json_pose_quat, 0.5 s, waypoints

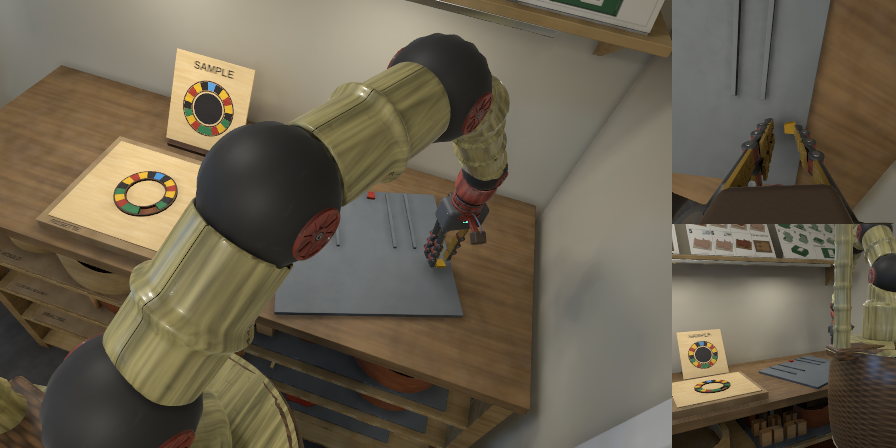R 703 -168 936, 0 1 -100, 68 -74 -1, 32. Base. Camera -10 -185 1768, 60 24 -76, 49 -86 11
{"arm": {"position": [0.703, -0.168, 0.936], "rotation": [0.006, -0.932, -0.363, -0.003], "gripper": 0.032}, "base": [0.000, 0.000, 0.000]}

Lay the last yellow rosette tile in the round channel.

{"arm": {"position": [0.708, -0.179, 0.929], "rotation": [0.003, -0.929, -0.370, -0.003]}}
